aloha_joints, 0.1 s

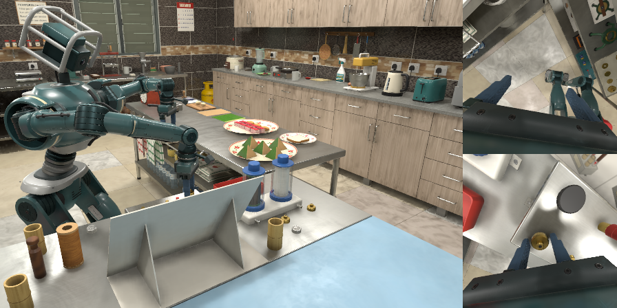R joints 102 21 -117 76 -73 71 48, 547 -126 109, 1 -1 -100, 2 -100 1, 41. L joints 128 86 -117 133 -80 96 -134, 303 331 199, 0 0 -100, -2 -100 0, 110. Torso joints 358. Base. Camera 898 -1161 648, -18 92 -34, 98 19 0
[2.230, 1.502, -2.034, 2.329, -1.404, 1.680, -2.332, 1.00, 1.786, 0.374, -2.050, 1.318, -1.279, 1.244, 0.829, 0.37, 0.358, 0.000, 0.000, 0.000]

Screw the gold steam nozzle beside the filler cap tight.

[2.230, 1.503, -2.034, 2.329, -1.404, 1.680, -2.332, 1.00, 1.756, 0.386, -2.002, 1.313, -1.313, 1.272, 0.335, 0.37, 0.358, 0.000, 0.000, 0.000]
